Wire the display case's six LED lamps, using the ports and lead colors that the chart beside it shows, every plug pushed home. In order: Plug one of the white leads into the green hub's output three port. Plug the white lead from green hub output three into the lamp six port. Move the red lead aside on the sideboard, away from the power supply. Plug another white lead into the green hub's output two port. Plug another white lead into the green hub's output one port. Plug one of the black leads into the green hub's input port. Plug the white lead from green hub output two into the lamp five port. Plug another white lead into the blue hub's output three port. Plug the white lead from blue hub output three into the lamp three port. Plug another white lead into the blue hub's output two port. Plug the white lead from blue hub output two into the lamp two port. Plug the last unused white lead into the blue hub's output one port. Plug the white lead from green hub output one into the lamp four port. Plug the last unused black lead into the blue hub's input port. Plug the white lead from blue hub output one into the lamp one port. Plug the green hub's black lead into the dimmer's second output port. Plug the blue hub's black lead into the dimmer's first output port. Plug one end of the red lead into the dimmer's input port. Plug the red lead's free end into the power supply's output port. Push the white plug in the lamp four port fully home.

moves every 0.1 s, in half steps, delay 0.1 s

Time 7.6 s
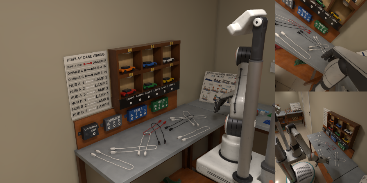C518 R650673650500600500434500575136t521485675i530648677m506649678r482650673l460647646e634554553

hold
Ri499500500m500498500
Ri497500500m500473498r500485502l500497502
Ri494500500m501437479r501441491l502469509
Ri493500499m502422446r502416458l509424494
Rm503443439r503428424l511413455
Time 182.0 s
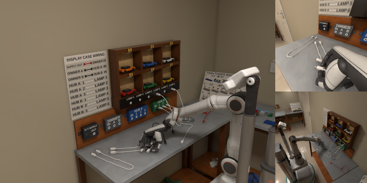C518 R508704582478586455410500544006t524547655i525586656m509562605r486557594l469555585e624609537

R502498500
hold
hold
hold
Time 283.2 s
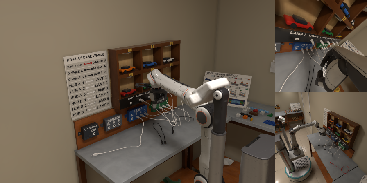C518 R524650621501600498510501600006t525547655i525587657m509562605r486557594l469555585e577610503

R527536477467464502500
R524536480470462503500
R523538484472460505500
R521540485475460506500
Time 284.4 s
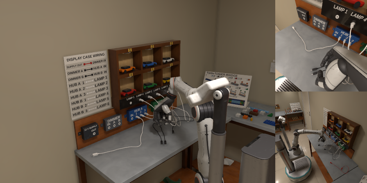C518 R535677610510588454421535550006t525547655i525587657m509562605r486557594l469555585e575614525

R508548500488454526500
R505546503490456527500
R502544508493460529500
R500544508493460529500
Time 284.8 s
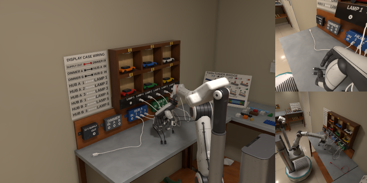C518 R536687611508587452404519518006t525547655i525587657m509562605r486557594l469555585e575619538

R499540513494466526500
R497534513497474521500
R496524509498480517500
R496516507499486511500
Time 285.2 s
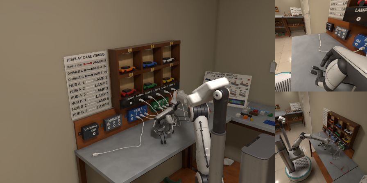C518 R535695614504587451400502496006t525547655i525587657m509562605r486557594l469555585e575627550

R499508502499494504500
hold
hold
hold
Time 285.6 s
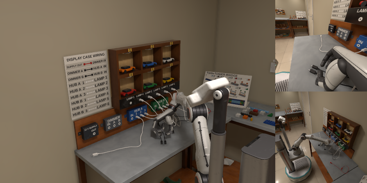C518 R535696615504587450400500493006t525547655i525587657m509562605r486557594l469555585e575628552

hold
hold
R500498498
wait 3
R513500486500502500500t499494500i499505500
R525500475500504500500t499488501i499511500
R530500472500506502500t498484503i497515503
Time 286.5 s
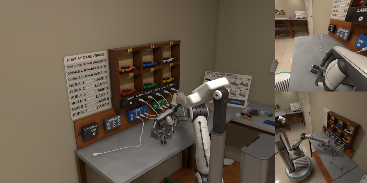C518 R537696612503587450400500495014t524542655i525591657m509562605r486557594l469555585e576626549

R530500472500508500500t495484512i497517513
R530502472498506500500t497487516i498511516
R529502474498504500500t499489515
R517510485500504500500t500491508i500503506
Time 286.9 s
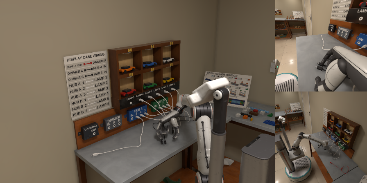C518 R543697607500586450400499500041t520523671i522609673m509562606r486557594l469555585e579622543

R505514495t499498502
R500514498t500497501
R500510498t501502499
R501504498
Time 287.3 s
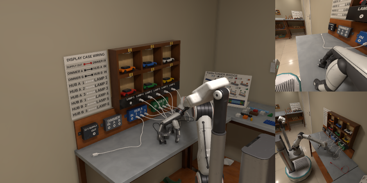C518 R544700606499586450400499501046t521520674i522611675m509562606r486557594l469555585e579622543

R501504498t500503499
Rt502503499
Rt502504499
Rt502505499
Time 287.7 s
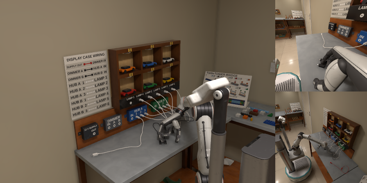C518 R544700606499587450400500501042t523523673i522610675m509562606r486557594l469555585e579622543

Rt496501500
Rt495499501i499501500
R503500497t497498501
R506502499t500497501
